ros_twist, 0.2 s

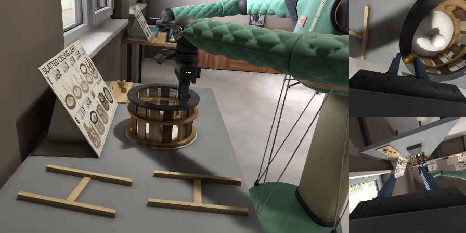R 702 -524 972, 15 89 -42, -99 17 1, 66. L 674 337 922, -1 0 -100, 6 -100 0, 34. Camera 791 1214 1259, -10 -91 -41, -99 8 8

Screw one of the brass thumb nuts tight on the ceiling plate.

right_twist: {linear: {x: 0.000, y: 0.000, z: 0.000}, angular: {x: 0.00, y: 0.00, z: 0.00}}
right_gripper: {position: 0.066}
left_twist: {linear: {x: 0.000, y: -0.001, z: 0.001}, angular: {x: 0.02, y: -0.05, z: 2.04}}
left_gripper: {position: 0.034}
